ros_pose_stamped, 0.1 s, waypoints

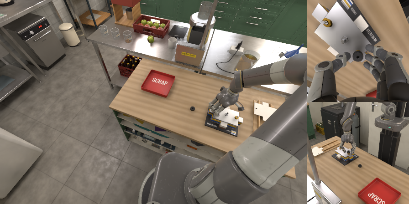R 554 -116 968, 0 0 -100, -62 79 0, 43, tips 0 -34 176, 30 30 178, 0 32 178, -30 30 178. Base. Camera 8 175 1729, 53 14 -83, 26 -97 0
pose: {position: {x: 0.5538, y: -0.1160, z: 0.9683}, orientation: {x: -0.325, y: 0.946, z: 0.001, w: 0.002}}
gripper: {position: 0.0426}
thumb: {thumb_x: 0.0000, thumb_y: -0.0340, thumb_z: 0.1764}
index: {index_x: 0.0303, index_y: 0.0301, index_z: 0.1778}
middle: {middle_x: 0.0000, middle_y: 0.0319, middle_z: 0.1783}
ring: {ring_x: -0.0303, ring_y: 0.0304, ring_z: 0.1782}
base: {forward: 0.0000, left: 0.0000, turn_left: 0.000}

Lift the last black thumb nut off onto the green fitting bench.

pose: {position: {x: 0.5528, y: -0.1165, z: 0.9708}, orientation: {x: 0.130, y: 0.992, z: 0.000, w: 0.000}}
gripper: {position: 0.0433}
thumb: {thumb_x: 0.0000, thumb_y: -0.0342, thumb_z: 0.1763}
index: {index_x: 0.0303, index_y: 0.0304, index_z: 0.1782}
middle: {middle_x: 0.0000, middle_y: 0.0326, middle_z: 0.1787}
ring: {ring_x: -0.0303, ring_y: 0.0309, ring_z: 0.1783}
